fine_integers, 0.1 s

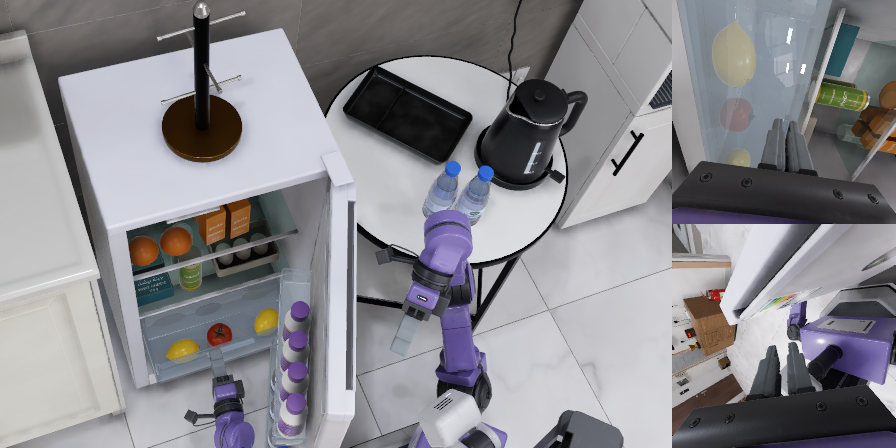R 242 -91 847, 0 70 -71, 2 -71 -70, 14. L 630 -166 209, 62 -78 -2, 2 -2 100, 7. Camera 264 595 2305, 10 -50 -86, -91 -39 12
24199,-9120,84744,-23629,-213,-143,1386,62953,-16642,20867,15282,5364,5217,694

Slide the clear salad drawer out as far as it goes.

24130,-9069,84760,-23637,-228,-152,1386,62487,-16153,20662,15407,5360,5149,10
